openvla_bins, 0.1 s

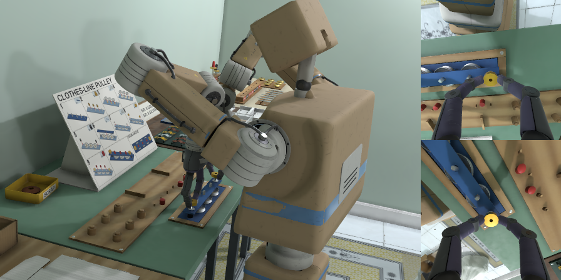R 17 99 1516, -10 94 32, -57 -32 76, 21, tips 0 -18 145, 0 19 146. L -48 159 1323, -10 94 32, -37 27 -89, 21, tips 0 19 145, 0 -19 146. Base. Camera 635, 9 -94 -32

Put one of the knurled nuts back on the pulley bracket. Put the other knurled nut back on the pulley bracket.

128 130 129 128 128 128 12 128 128 128 128 128 128 127 130 129 128 128 128 12 128 128 128 128 128 128 128 128 128
